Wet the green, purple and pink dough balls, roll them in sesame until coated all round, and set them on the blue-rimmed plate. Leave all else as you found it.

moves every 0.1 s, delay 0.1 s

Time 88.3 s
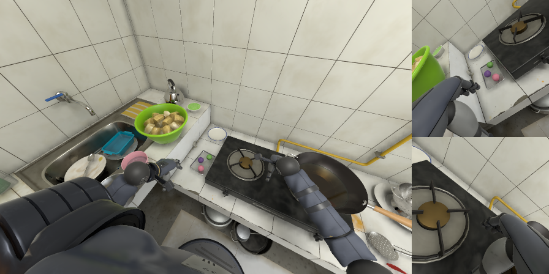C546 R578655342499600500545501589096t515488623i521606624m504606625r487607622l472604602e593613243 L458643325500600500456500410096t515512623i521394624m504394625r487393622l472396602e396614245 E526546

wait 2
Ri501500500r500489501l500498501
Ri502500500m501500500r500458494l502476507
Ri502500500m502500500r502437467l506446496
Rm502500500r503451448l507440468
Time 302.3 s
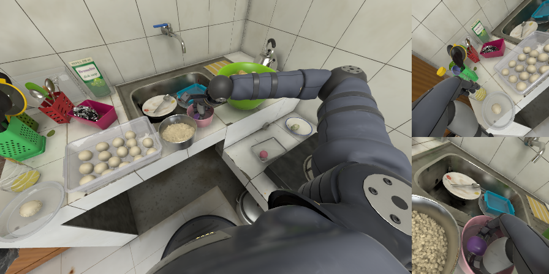C552 R494604360491600496462500593030t520525624i522568626m504573625r490537559l479538554e589550332 L393554257500600500541500409096t515512623i521394624m504394625r487393622l472396602e370561186 E476552

R504498502505500487500
R505499502506500484500
R505500502507500483500e479488508
R505500502507500483500
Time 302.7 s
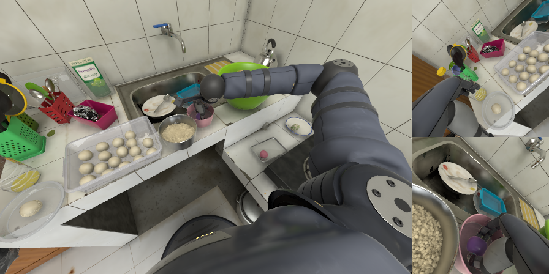C552 R497603361511599504462500593030t520525624i522568626m504573625r490537559l479538554e582547334 L393554257500600500541500409096t515512623i521394624m504394625r487393622l472396602e370561186 E476552

R505500502507500484500
R504500502506500486500
R503501502504500489500
R502501501503500492500
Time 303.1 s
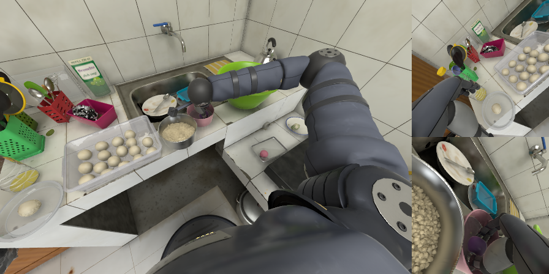C552 R500602362534593514462500593030t520525624i522568626m504573625r490537559l479538554e573542337 L393553257500600500541500409096t515512623i521394624m504394625r487393622l472396602e370559186 E476552

hold
hold
hold
hold
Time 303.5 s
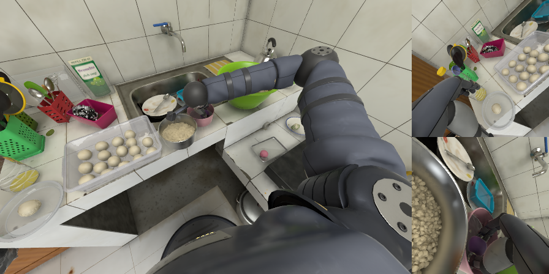C552 R501602363540590517462500593030t520525624i522568626m504572625r490537559l479538554e570542338 L394553257500600500541500409096t515512623i521394624m504394625r487393622l472396602e370559186 E476552

hold
hold
Rm501501500
hold
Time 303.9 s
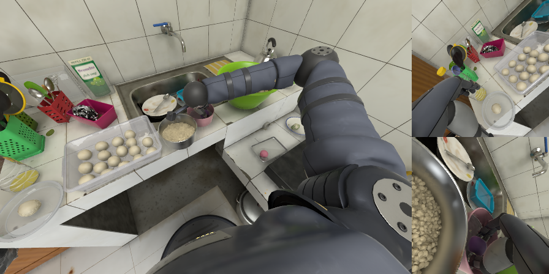C552 R501602363540590517462500593030t520525624i522568626m504572625r490537559l479538554e570542338 L393553257500600500541500409096t515512623i521394624m504394625r487393622l472396602e370559186 E476552

hold
hold
Rm499500500
hold
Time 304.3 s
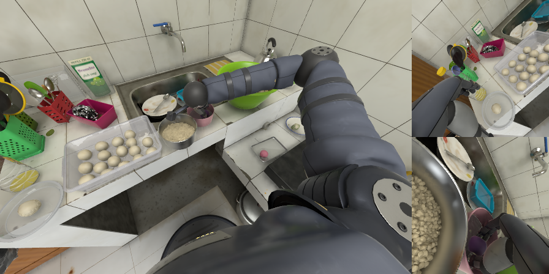C552 R501602363540590517462500593030t520525624i522568626m505573625r490537559l479538554e570542338 L393553257500600500541500409096t515512623i521394624m504394625r487393622l472396602e370559186 E476552

hold
Rm499500500
hold
Rm499500501
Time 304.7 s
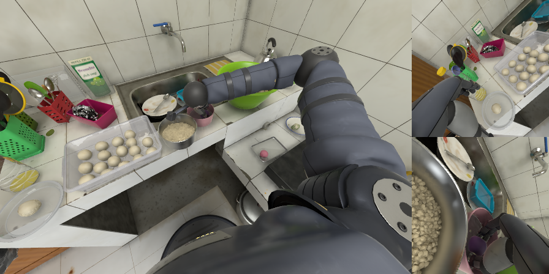C552 R501602363540590517462500593030t520525624i522568626m504572625r490537559l479538554e570542338 L393553257500600500541500409096t515512623i521394624m504394625r487393622l472396602e370559186 E476552

Rm500500501
hold
Rm501500499
hold
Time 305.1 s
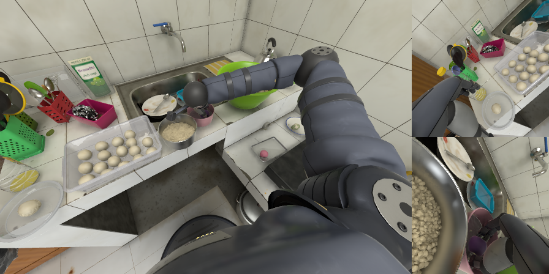C552 R501602363540590517462500593030t520525624i522568626m503573626r490537559l479538554e570542338 L393553257500600500541500409096t515512623i521394624m504394625r487393622l472396602e370559186 E476552

hold
hold
hold
hold
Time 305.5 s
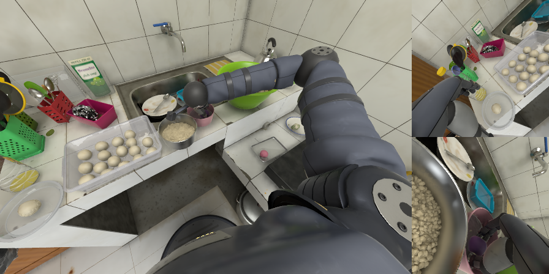C552 R501602363540590517462500593030t520525624i522568626m504572625r490537559l479538554e570542338 L393553257500600500541500409096t515512623i521394624m504394625r487393622l472396602e370559186 E476552

hold
hold
hold
hold
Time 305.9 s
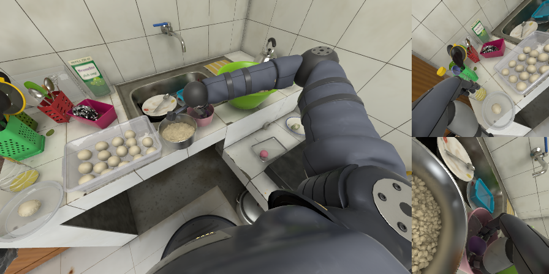C552 R501602363540590517462500593030t520525624i522568626m504572625r490537559l479538554e570542338 L393553257500600500541500409096t515512623i521394624m504394625r487393622l472396602e370559186 E476552

hold
hold
hold
hold
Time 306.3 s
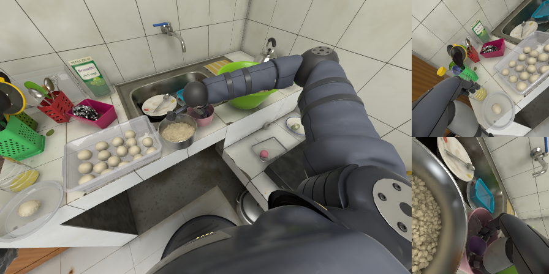C552 R501602363540590517462500593030t520525624i522568626m504572625r490537559l479538554e570542338 L393553257500600500541500409096t515512623i521394624m504394625r487393622l472396602e370559186 E476552

hold
hold
hold
hold
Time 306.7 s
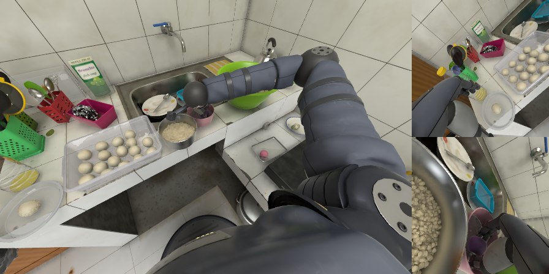C552 R501602363540590517462500593030t520525624i522568626m504572625r490537559l479538554e570542338 L393553257500600500541500409096t515512623i521394624m504394625r487393622l472396602e370559186 E476552

hold
hold
hold
hold
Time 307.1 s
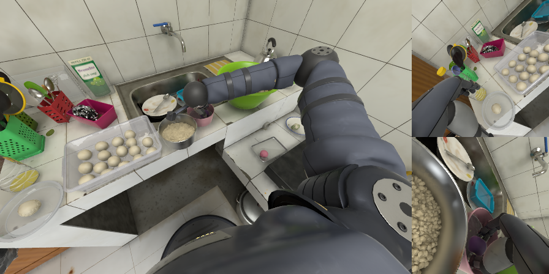C552 R501602363540590517462500593030t520525624i522568626m504572625r490537559l479538554e570542338 L393553257500600500541500409096t515512623i521394624m504394625r487393622l472396602e370559186 E476552

hold
hold
hold
hold
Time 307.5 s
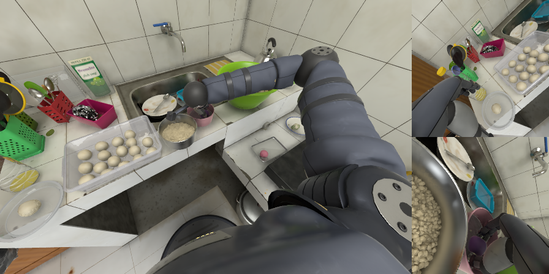C552 R501602363540590517462500593030t520525624i522568626m504572625r490537559l479538554e570542338 L393553257500600500541500409096t515512623i521394624m504394625r487393622l472396602e370559186 E476552

hold
hold
hold
hold
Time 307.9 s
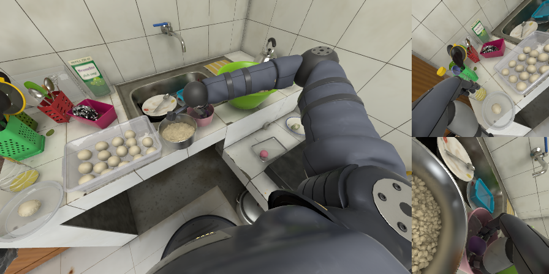C552 R501602363540590517462500593030t520525624i522568626m504572625r490537559l479538554e570542338 L393553257500600500541500409096t515512623i521394624m504394625r487393622l472396602e370559186 E476552

hold
hold
hold
hold
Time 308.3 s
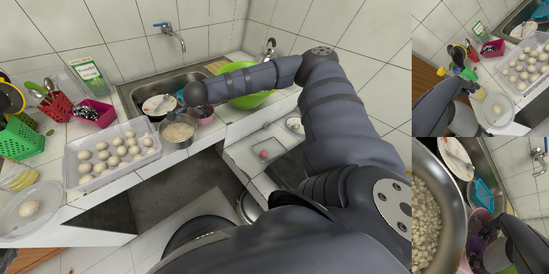C552 R501602363540590517462500593030t520525624i522568626m504572625r490537559l479538554e570542338 L393553257500600500541500409096t515512623i521394624m504394625r487393622l472396602e370559186 E476552

hold
hold
hold
hold
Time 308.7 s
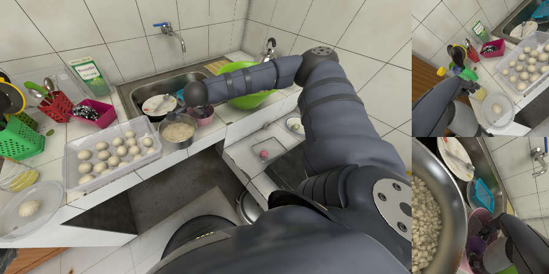C552 R501602363540590517462500593030t520525624i522568626m504572625r490537559l479538554e570542338 L393553257500600500541500409096t515512623i521394624m504394625r487393622l472396602e370559186 E476552

hold
hold
hold
hold
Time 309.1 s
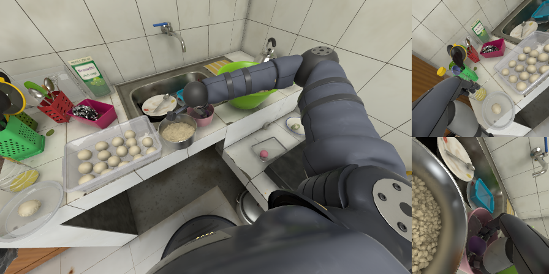C552 R501602363540590517462500593030t520525624i522568626m504572625r490537559l479538554e570542338 L393553257500600500541500409096t515512623i521394624m504394625r487393622l472396602e370559186 E476552

hold
hold
hold
hold
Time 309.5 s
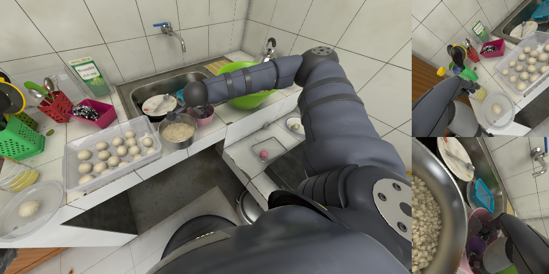C552 R501602363540590517462500593030t520525624i522568626m504572625r490537559l479538554e570542338 L393553257500600500541500409096t515512623i521394624m504394625r487393622l472396602e370559186 E476552

hold
hold
hold
hold
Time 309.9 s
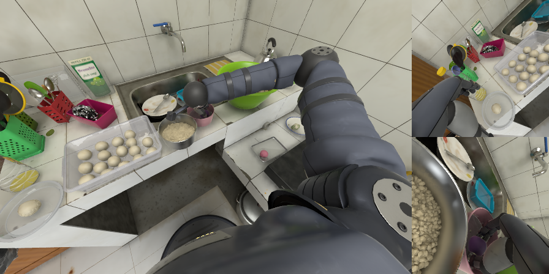C552 R501602363540590517462500593030t520525624i522568626m504572625r490537559l479538554e570542338 L393553257500600500541500409096t515512623i521394624m504394625r487393622l472396602e370559186 E476552

hold
hold
hold
hold
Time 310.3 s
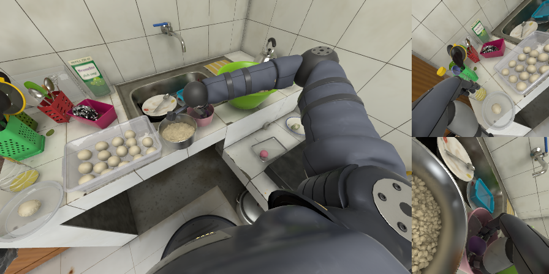C552 R501602363540590517462500593030t520525624i522568626m504572625r490537559l479538554e570542338 L393553257500600500541500409096t515512623i521394624m504394625r487393622l472396602e370559186 E476552

hold
hold
hold
hold
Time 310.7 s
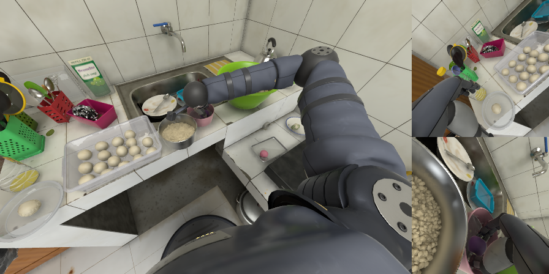C552 R501602363540590517462500593030t520525624i522568626m504572625r490537559l479538554e570542338 L393553257500600500541500409096t515512623i521394624m504394625r487393622l472396602e370559186 E476552

hold
hold
hold
hold
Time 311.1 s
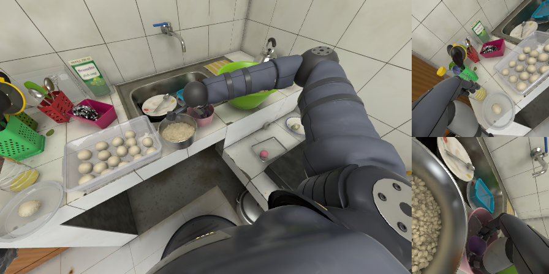C552 R501602363540590517462500593030t520525624i522568626m504572625r490537559l479538554e570542338 L393553257500600500541500409096t515512623i521394624m504394625r487393622l472396602e370559186 E476552

hold
hold
hold
hold
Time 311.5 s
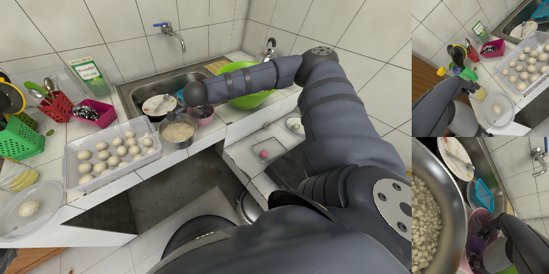C552 R501602363540590517462500593030t520525624i522568626m504572625r490537559l479538554e570542338 L393553257500600500541500409096t515512623i521394624m504394625r487393622l472396602e370559186 E476552

hold
hold
hold
hold
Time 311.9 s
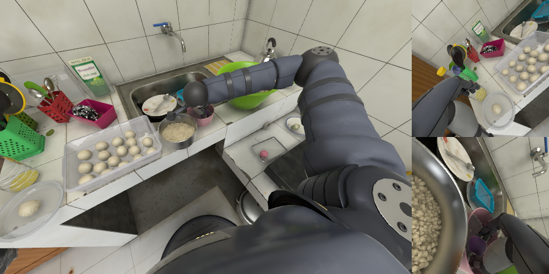C552 R501602363540590517462500593030t520525624i522568626m504572625r490537559l479538554e570542338 L393553257500600500541500409096t515512623i521394624m504394625r487393622l472396602e370559186 E476552

hold
hold
hold
hold
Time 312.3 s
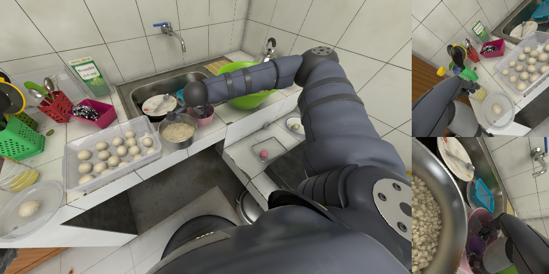C552 R501602363540590517462500593030t520525624i522568626m504572625r490537559l479538554e570542338 L393553257500600500541500409096t515512623i521394624m504394625r487393622l472396602e370559186 E476552

hold
hold
hold
hold
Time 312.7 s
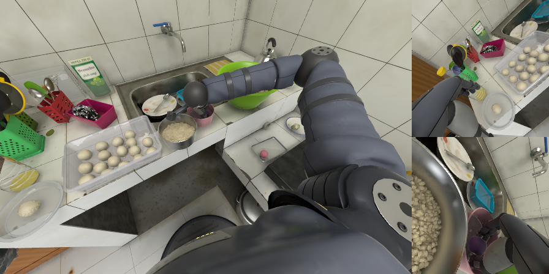C552 R501602363540590517462500593030t520525624i522568626m504572625r490537559l479538554e570542338 L393553257500600500541500409096t515512623i521394624m504394625r487393622l472396602e370559186 E476552

hold
hold
hold
hold
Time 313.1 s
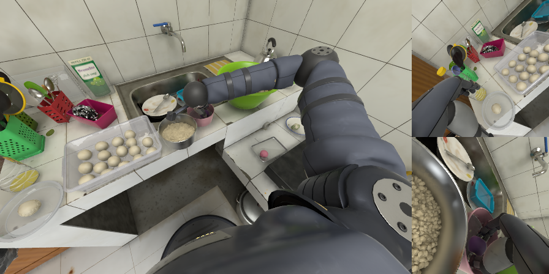C552 R501602363540590517462500593030t520525624i522568626m504572625r490537559l479538554e570542338 L393553257500600500541500409096t515512623i521394624m504394625r487393622l472396602e370559186 E476552

hold
hold
hold
hold
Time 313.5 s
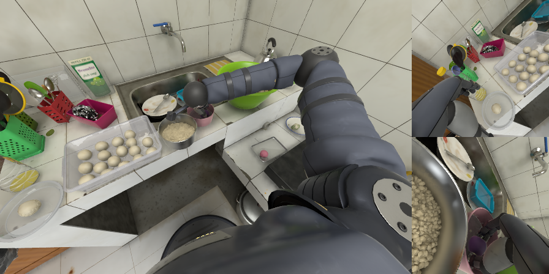C552 R501602363540590517462500593030t520525624i522568626m504572625r490537559l479538554e570542338 L393553257500600500541500409096t515512623i521394624m504394625r487393622l472396602e370559186 E476552

hold
hold
hold
hold
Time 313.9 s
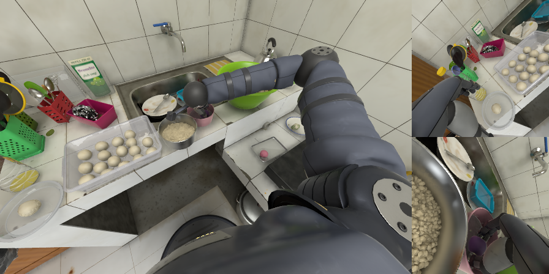C552 R501602363540590517462500593030t520525624i522568626m504572625r490537559l479538554e570542338 L393553257500600500541500409096t515512623i521394624m504394625r487393622l472396602e370559186 E476552

hold
hold
hold
hold
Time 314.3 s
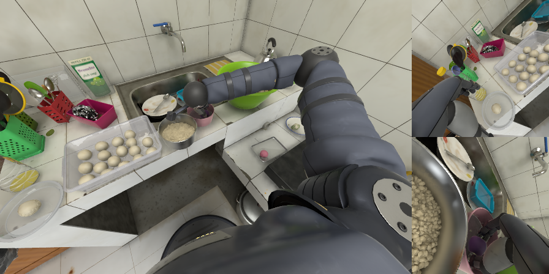C552 R501602363540590517462500593030t520525624i522568626m504572625r490537559l479538554e570542338 L393553257500600500541500409096t515512623i521394624m504394625r487393622l472396602e370559186 E476552

hold
hold
hold
hold
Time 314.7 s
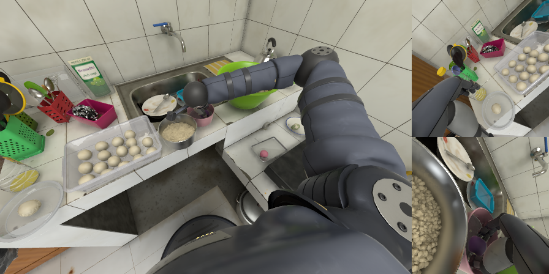C552 R501602363540590517462500593030t520525624i522568626m504572625r490537559l479538554e570542338 L393553257500600500541500409096t515512623i521394624m504394625r487393622l472396602e370559186 E476552

hold
hold
hold
hold
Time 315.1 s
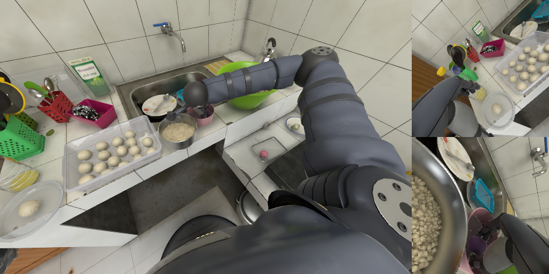C552 R501602363540590517462500593030t520525624i522568626m504572625r490537559l479538554e570542338 L393553257500600500541500409096t515512623i521394624m504394625r487393622l472396602e370559186 E476552

hold
hold
hold
hold
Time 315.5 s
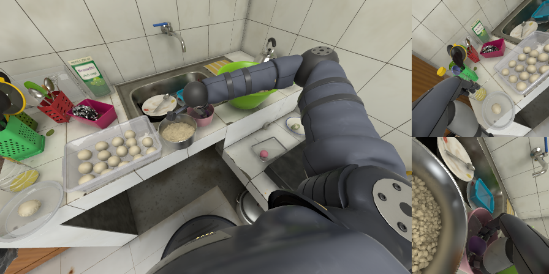C552 R501602363540590517462500593030t520525624i522568626m504572625r490537559l479538554e570542338 L393553257500600500541500409096t515512623i521394624m504394625r487393622l472396602e370559186 E476552

hold
hold
hold
hold
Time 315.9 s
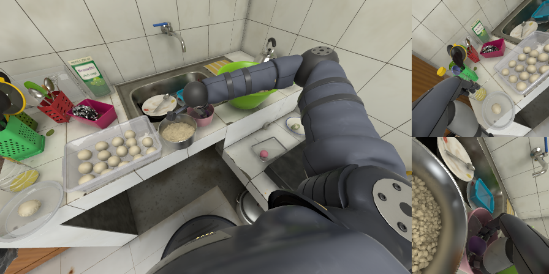C552 R501602363540590517462500593030t520525624i522568626m504572625r490537559l479538554e570542338 L393553257500600500541500409096t515512623i521394624m504394625r487393622l472396602e370559186 E476552

hold
hold
Rt501499500i499501499m500501500
hold
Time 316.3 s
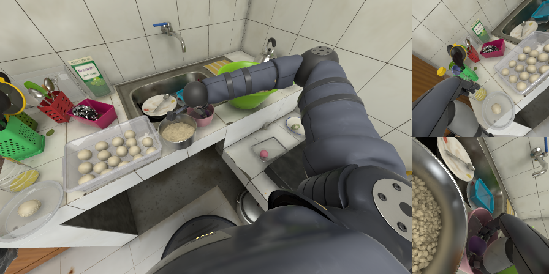C552 R501602363540590517462500593030t520525624i522568626m504572625r490537559l479538554e570542338 L393553257500600500541500409096t515512623i521394624m504394625r487393622l472396602e370559186 E476552

Ri500501500
hold
hold
hold
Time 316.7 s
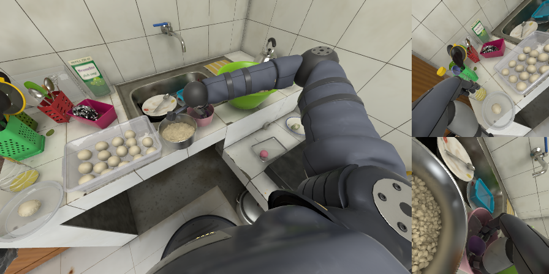C552 R501602363540590517462500593032t521524624i521569625m504573625r490537559l479538554e570542338 L393553257500600500541500409096t515512623i521394624m504394625r487393622l472396602e370559186 E476552

hold
hold
hold
hold
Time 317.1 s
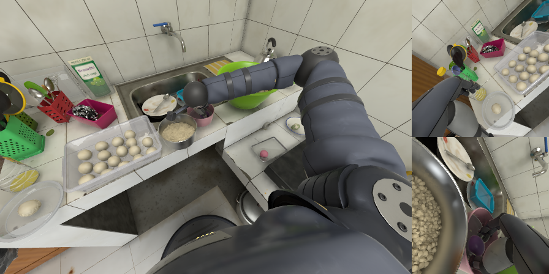C552 R501602363540590517462500593032t521524624i521569626m504573625r490537559l479538554e570542338 L393553257500600500541500409096t515512623i521394624m504394625r487393622l472396602e370559186 E476552

hold
hold
hold
hold
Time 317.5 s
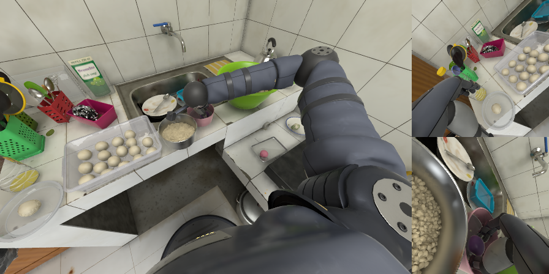C552 R501602363540590517462500593032t521524624i521569626m504573625r490537559l479538554e570542338 L393553257500600500541500409096t515512623i521394624m504394625r487393622l472396602e370559186 E476552

hold
hold
hold
hold
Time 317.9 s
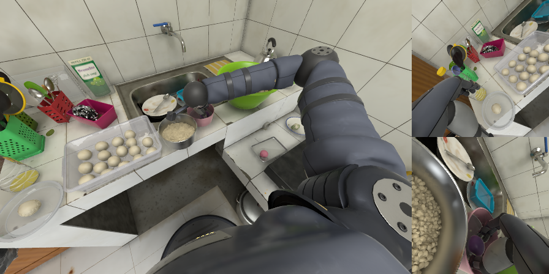C552 R501602363540590517462500593032t521524624i521569626m504573625r490537559l479538554e570542338 L393553257500600500541500409096t515512623i521394624m504394625r487393622l472396602e370559186 E476552

hold
hold
hold
hold
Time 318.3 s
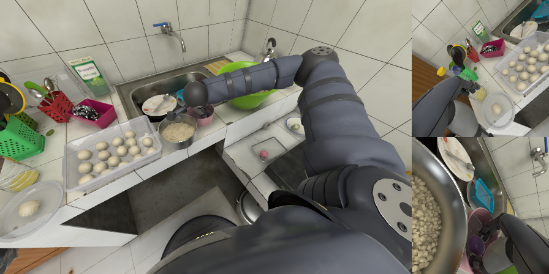C552 R501602363540590517462500593032t521524624i521569626m504573625r490537559l479538554e570542338 L393553257500600500541500409096t515512623i521394624m504394625r487393622l472396602e370559186 E476552

hold
hold
hold
hold
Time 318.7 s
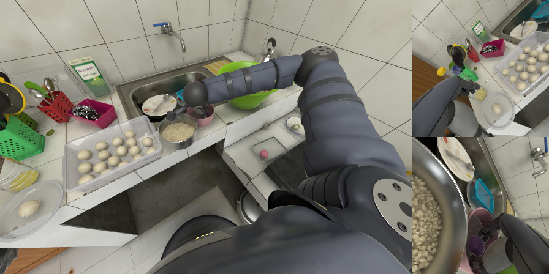C552 R501602363540590517462500593032t521524624i521569626m504573625r490537559l479538554e570542338 L393553257500600500541500409096t515512623i521394624m504394625r487393622l472396602e370559186 E476552

hold
hold
hold
hold
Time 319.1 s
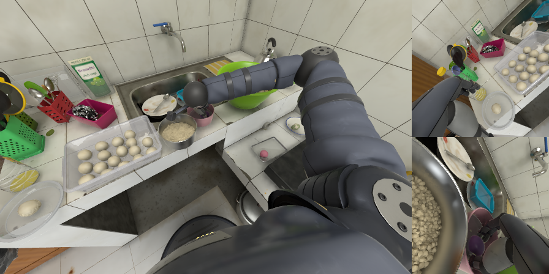C552 R501602363540590517462500593032t521524624i521569626m504573625r490537559l479538554e570542338 L393553257500600500541500409096t515512623i521394624m504394625r487393622l472396602e370559186 E476552

R499497499498500506500
R498495499495500512500
R498496499493500516500
R497498498493500517500
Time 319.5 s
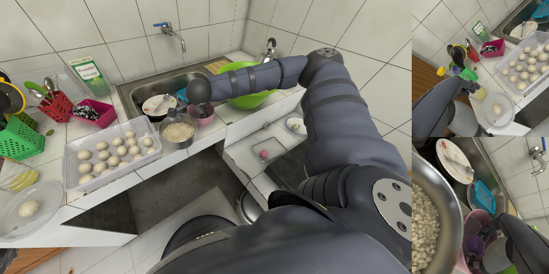C552 R499603359532594513462500593032t521524624i521569626m504573625r490537559l479538554e574544333 L393555253500600500541500409096t515512623i521394624m504394625r487393622l472396602e369561182 E476552

R495499498493500517500e523505492
R495500498493500517500e522505491
R495501498493500517500
R495502497493500516500
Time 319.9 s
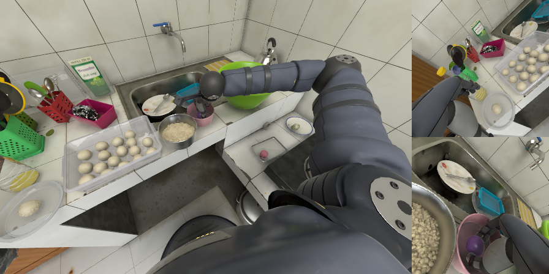C552 R497601361507600503462500593032t521524624i521569626m504573625r490537559l479538554e584545333 L393553257500600500541500409096t515512623i521394624m504394625r487393622l472396602e370559185 E476552

R496502498495500513500
R498503499497500508500
R500503500501500498500
R502502501505500488500
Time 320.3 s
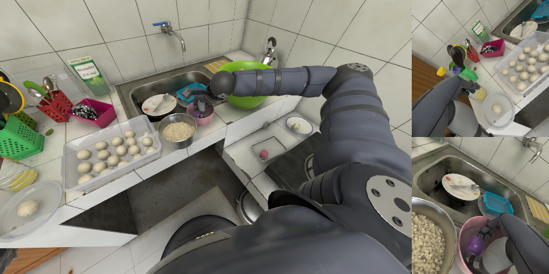C553 R490602362488599495462500592032t521524624i521569626m504573625r490537559l479538554e586548332 L389552258500600500541500409096t515512623i521394624m504394625r487393622l472396602e366558186 E476552

R503500502507500484500
R505500502507500483500
R506500502507500483500
R505500502507500483500e478488508
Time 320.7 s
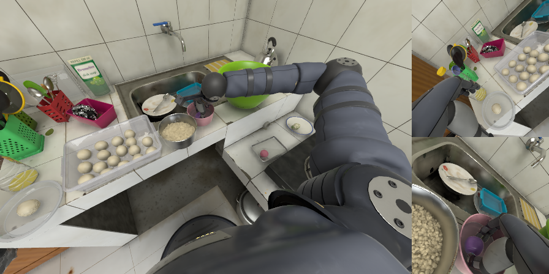C553 R492602363509600504462500592032t521524624i521569626m504573625r490537559l479538554e579546336 L389552258500600500541500409096t515512623i521394624m504394625r487393622l472396602e366558186 E476552

R504500502507500484500
R504501502506501485500
R504502501505501488500
R502501501503500491500
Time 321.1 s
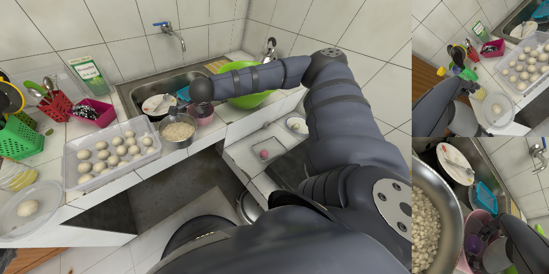C553 R495602364533594514462500593032t521524624i521569626m504573625r490537559l479538554e569542339 L389552258500600500541500409096t515512623i521394624m504394625r487393622l472396602e366558186 E476552

R501501500502500495500
R500500500501500498500m500501500
hold
hold
